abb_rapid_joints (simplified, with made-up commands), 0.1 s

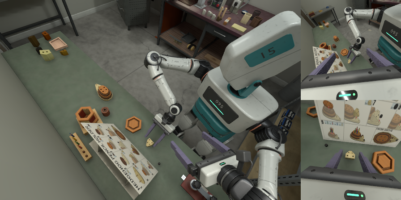R joints 104 31 -118 127 -136 66 99, 485 -73 915, 63 14 -77, 22 -97 1, 66. L joints 88 33 -36 84 120 -100 143, 435 79 1266, -11 -79 -60, -97 21 -10, 128. Torso joints 354. Base. Camera 676 126 1789, -32 -44 -84, -86 50 7
T_ROB_R: MoveAbsJ [104.0,30.6,-118.1,126.5,-136.4,66.3,98.9], v10, fine, tool0;
T_ROB_R: g_MoveTo 66.3;
T_ROB_L: MoveAbsJ [88.4,33.1,-36.2,83.6,120.1,-100.4,143.2], v10, fine, tool0;
T_ROB_L: g_MoveTo 128.0;
Set_torso [353.6];
Set_base [0.0,0.0,0.0];

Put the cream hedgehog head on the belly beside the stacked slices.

T_ROB_R: MoveAbsJ [101.8,30.7,-118.8,125.9,-139.0,65.8,99.7], v100, fine, tool0;
